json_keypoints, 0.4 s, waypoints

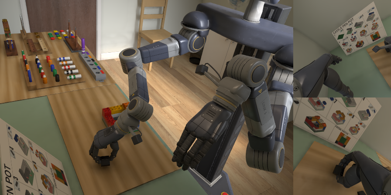R 625 -89 45, 0 0 -100, 88 -47 0, 26, tips 15 25 124, 24 66 125, 6 67 125, -10 40 64, -21 39 58. L 548 188 287, 0 0 -100, -100 0 0, 96, tips 15 12 123, 21 -106 124, 4 -106 125, -13 -107 122, -28 -104 102. Base. Camera 962 393 718, -61 -57 -55, -74 66 12
{"right": {"points": [624.9, -88.8, 165.3, 604.8, -77.9, 45.3, 645.5, -99.8, 45.4], "thumb": [15.0, 25.1, 123.8], "index": [23.6, 66.0, 125.3], "middle": [6.5, 66.5, 124.9], "ring": [-9.7, 40.4, 64.2], "little": [-21.1, 38.8, 58.0]}, "left": {"points": [548.1, 188.3, 406.6, 489.7, 188.2, 286.8, 605.7, 188.2, 286.4], "thumb": [15.0, 12.0, 123.1], "index": [21.1, -105.7, 124.2], "middle": [4.0, -106.2, 125.3], "ring": [-12.6, -106.9, 121.5], "little": [-28.2, -104.4, 102.2]}, "base": [0.0, 0.0, 0.000]}

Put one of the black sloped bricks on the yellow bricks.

{"right": {"points": [560.3, -150.5, 222.8, 546.5, -144.9, 102.8, 575.0, -156.0, 102.9], "thumb": [17.9, 55.8, 113.2], "index": [21.6, 49.1, 119.3], "middle": [5.3, 52.5, 118.9], "ring": [-9.6, 40.3, 59.9], "little": [-20.0, 39.8, 54.5]}, "left": {"points": [547.2, 187.4, 407.5, 489.0, 187.4, 287.6, 605.0, 187.4, 287.3]}, "base": [-0.1, -0.1, 0.000]}
